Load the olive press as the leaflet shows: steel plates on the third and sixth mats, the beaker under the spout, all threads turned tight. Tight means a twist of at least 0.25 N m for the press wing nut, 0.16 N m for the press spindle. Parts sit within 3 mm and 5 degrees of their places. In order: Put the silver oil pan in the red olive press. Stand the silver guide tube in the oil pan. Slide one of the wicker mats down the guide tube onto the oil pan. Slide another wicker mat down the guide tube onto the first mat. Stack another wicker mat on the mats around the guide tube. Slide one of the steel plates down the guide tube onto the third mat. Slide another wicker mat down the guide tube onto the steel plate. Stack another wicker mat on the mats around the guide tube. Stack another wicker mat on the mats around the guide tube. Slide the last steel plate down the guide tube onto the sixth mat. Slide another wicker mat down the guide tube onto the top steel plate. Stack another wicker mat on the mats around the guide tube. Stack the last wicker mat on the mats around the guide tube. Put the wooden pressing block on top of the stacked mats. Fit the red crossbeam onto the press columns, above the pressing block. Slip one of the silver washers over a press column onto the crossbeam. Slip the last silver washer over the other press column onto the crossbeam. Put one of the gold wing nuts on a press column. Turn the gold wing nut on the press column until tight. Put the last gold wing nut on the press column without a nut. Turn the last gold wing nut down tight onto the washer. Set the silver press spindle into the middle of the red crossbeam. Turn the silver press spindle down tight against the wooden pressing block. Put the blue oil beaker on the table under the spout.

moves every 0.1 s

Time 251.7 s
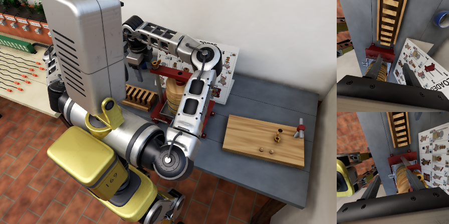C554 R463666426500600500542500591069e519615381 L447683469531594486542499591056e370653444

R503501524
R512501520
R518501516
R523500508
R525500498
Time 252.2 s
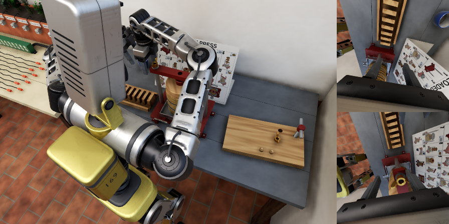C554 R469666435500600500541500591069e518617382 L447683469532594486542499591056e370653444

R522500489
R516501482e522495489
R507500477
R497500476
R488500480
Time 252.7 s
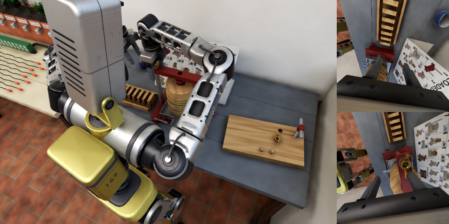C554 R475667425500600501541500591070e529615376 L447683469531594486542499591056e370652444

R482500485
R477500493
R475500501
R478500511
R484500518
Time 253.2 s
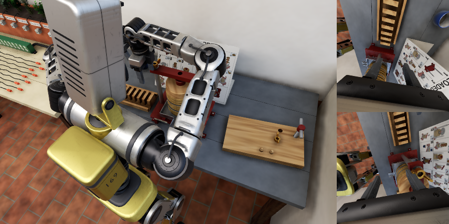C554 R465667424500600500542500591070e521614380 L447683469531594486542499591056e370652444

R493500522
R503500524
R512501521
R518501516
R523501507
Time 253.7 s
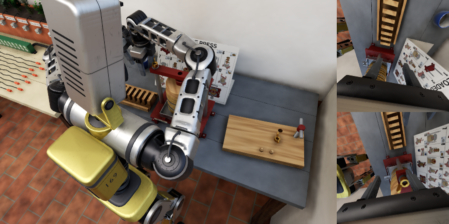C554 R467667434500600500541500591069e517617382 L447683469531594486542499591056e369652444

R525500499
R522500489
R516500482
R507500478
R497500476
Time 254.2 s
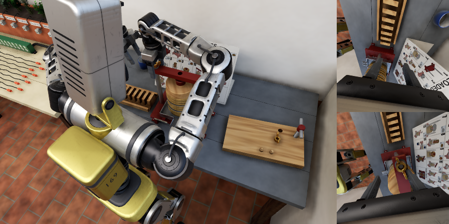C554 R476667428500600501541500591070e528616377 L448683469531594486542499591056e370652444

R488500479
R482500484
R477500492
R475500502
R478500511
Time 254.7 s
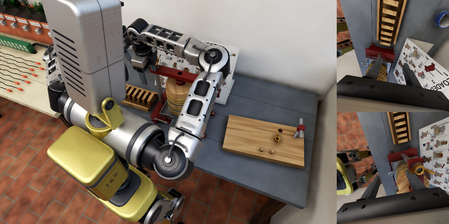C554 R467667422500600500542500591070e524615379 L448683469531594486542499591056e370652444

R484500518
R493500522
R502501524
R512501521
R518501516
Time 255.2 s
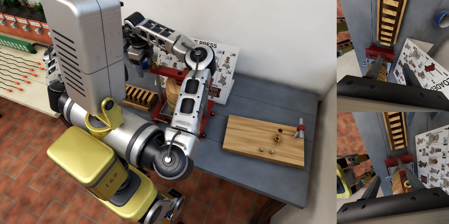C554 R465667433500600500541500591069e516617382 L447683469531594486542499591056e370652444

R523500508
R525500499
R522500489
R516501482
R507500478
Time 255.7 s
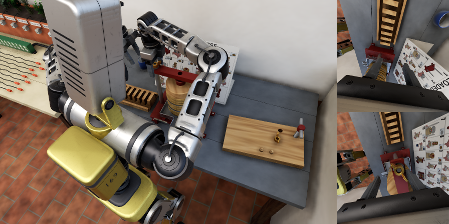C554 R476667430500600500541500591070e526617378 L447683469531594486542499591056e370652444

R498500476e511493492
R488500479
R482500484
R477500492
R475500501
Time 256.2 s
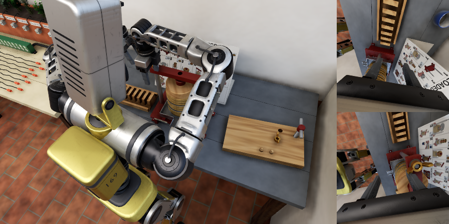C554 R471667422500600501542499591070e526614377 L447683469531594486542499591056e370652444

R478500511
R484500518
R493500522
R502501523
R511501521
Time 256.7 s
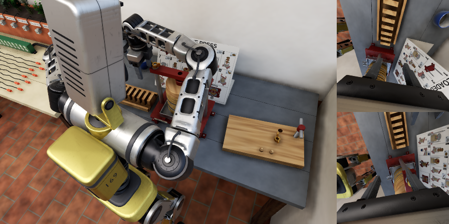C554 R463667431500600500542500591069e516616382 L447683469531594486542499591056e370652444

R518501516
R523500508
R525500499
R522500490
R516501483
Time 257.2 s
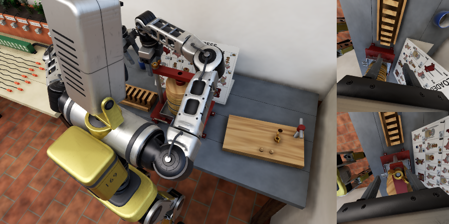C554 R474668433500600500541500591070e523617380 L447683469532594486542499591056e369652444

R508500482
R501500484
R497500488
R497500491
R497500491
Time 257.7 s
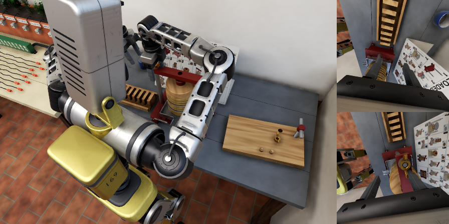C554 R476668427500600501542499591072e529616376 L447684470531594486542500591056e369652444

hold
hold
R500496498499499500507
R503490502
R502480503
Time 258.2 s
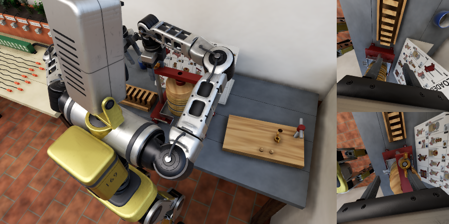C554 R476666427500600500541500591070e528615376 L447683469531594486542499591056e370653444

R502473502500500500500
R506480498
R515489494500501500500
R530496487500506500500
R542499482500510500500
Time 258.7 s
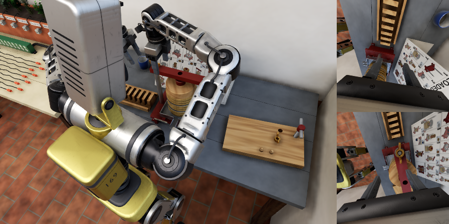C554 R484657424500600500545500589070e533612372 L447683469532594486542499591056e369652444

R547501479499513500500
R548501478499514500500e535500468
R549502479499514500500e533500465
R549502479500514500472
R549505479500514500500
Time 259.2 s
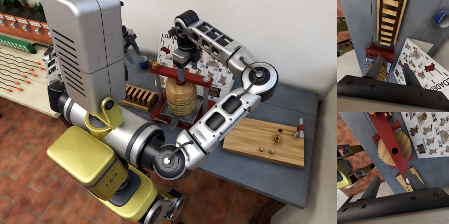C554 R510658411499600500566501575059e552613353 L447683469532594486542499591056e369652444

R549509480499515500500
R548515482499515500500
R547520484499514499500
R545525486499514499500
R543528488500514500500
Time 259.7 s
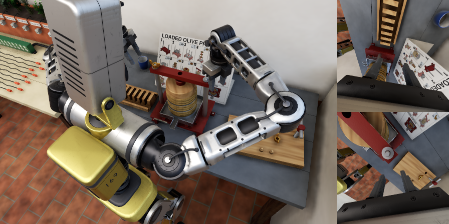C554 R536667401499600499584501554042e563620335 L447683469532594486542499591056e369652444

R542531488500514500500
R541533489500514499500e508513478
R540534490500513499500
R539535491500513499500
R539535491500514500500
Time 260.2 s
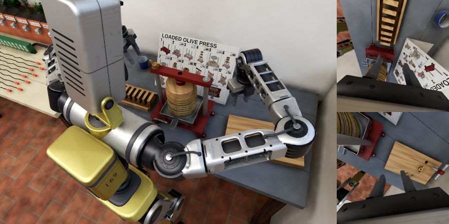C554 R558686394499600499595501530042e567629323 L447683469532594486542499591056e369652444

R539535490500514500500
R539535490500513499500
R539535491500513499500
R539536491500514499500
R539536491501514499500
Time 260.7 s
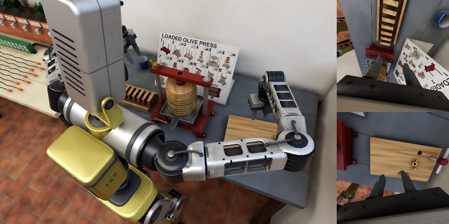C554 R578703389499600499600501507042e568637319 L447683469531594486542499591056e369652444

R538535491501513500500
R538535491500513500500
R535533492500512499500
R531529493501511499500
R524522495501508499500
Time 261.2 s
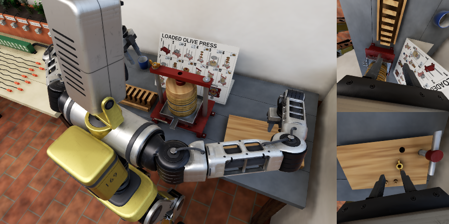C554 R598723383499600499598501482042e568646322 L447683469531594486542499591056e369652444

R517515497500504499500
R509507499500502499500
hold
R500500500
hold
hold
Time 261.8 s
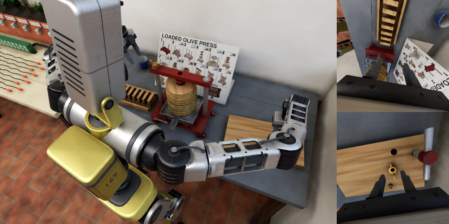C554 R604728382500600500597500476042e567648325 L447683469531594486542499591056e369652444

R500512500500498500500
R499525500500496501500
R499529501
R499524501
R499514500
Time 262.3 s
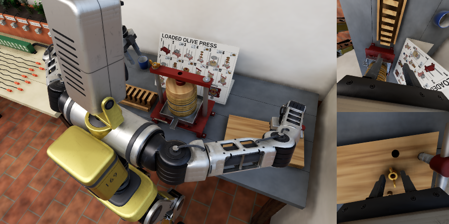C554 R604739382499600500598501479042e565654329 L447683469531594486542499591056e369652444

hold
hold
R500500500500500500460
R501500500500500500460
R500500500500500500466
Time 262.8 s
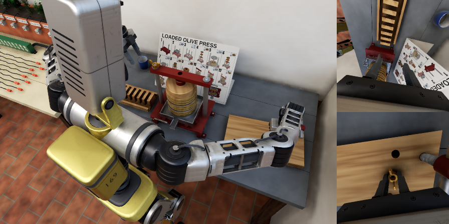C554 R604740382499600500598501479023e565655329 L447683469531594486542499591056e369652444

hold
hold
hold
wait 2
R500489500500499500500e503491498
R497478501
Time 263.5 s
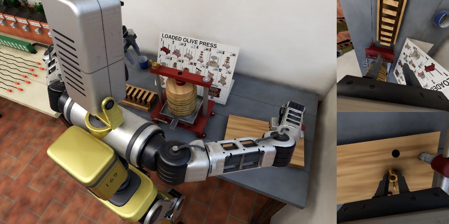C554 R604737382500600500598500480023e566654329 L447684469531594486542499591056e369652444

R488470505500496500500
R479467508500492500500
R474463510500490500500
R471460510500490500500
R470459511500490501500
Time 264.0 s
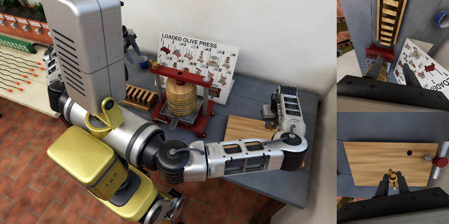C554 R591717387500600500600500496023e568643322 L447683469531594486542499591056e370652444

R471458511500490501500
R471457511500489501500
R472457511499489500500
R472458512499490500500e498481506
R472458512500490501500e497479507
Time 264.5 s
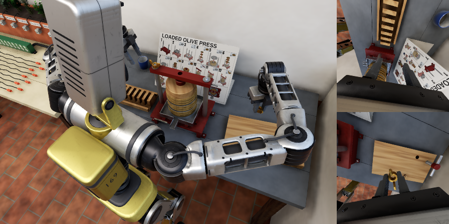C554 R577696393500600500599500514023e568634322 L447683469531594486542499591056e370653444

R471458511500489501500e497482508
R471458511500489500500
R470459512500489500500
R468461513500490501500
R464464513500490500500
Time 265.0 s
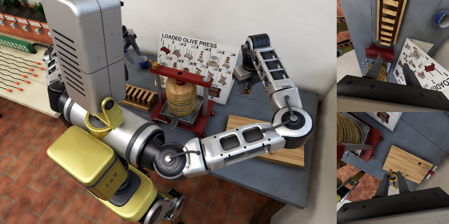C554 R559671401500600500594500535023e566624328 L447683469531594486542499591056e370652444

R461468513500489500500
R457475514500489500500
R455482515500489501500
R455490514500490501500e488489523
R458495512500491500500
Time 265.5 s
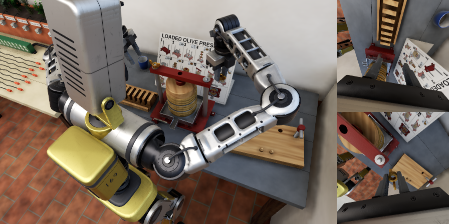C554 R535661409500600500584500553023e560617340 L447683469531594486542499591056e370652444

R469499509500494500500
R480500506500496500500
R491501503
hold
R500500500500500501500
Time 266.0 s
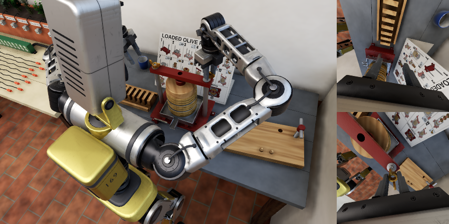C554 R527661411500600500582500558023e557616346 L447683469531594486542499591056e370652444

hold
hold
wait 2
R496504504
R493507508
R494507507
